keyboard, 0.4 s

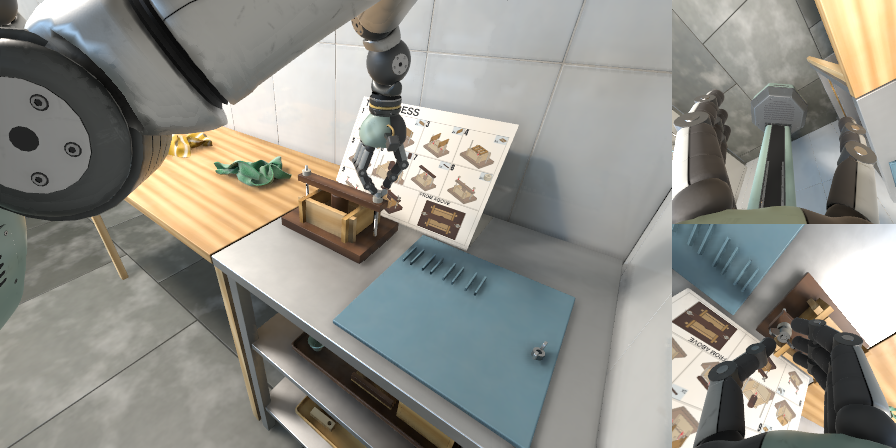R 94 314 638, 1 100 1, -99 1 -16, 18, tips 0 -18 145, 23 17 146, 0 17 147, -23 17 146. L -498 295 584, 0 100 0, 97 0 22, 126, tips 0 76 145, 23 -74 147, 0 -74 147, -23 -74 147. Base. Camera 483, 0 55 83, 100 0 0

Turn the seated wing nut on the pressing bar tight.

R> d1 f9 e12
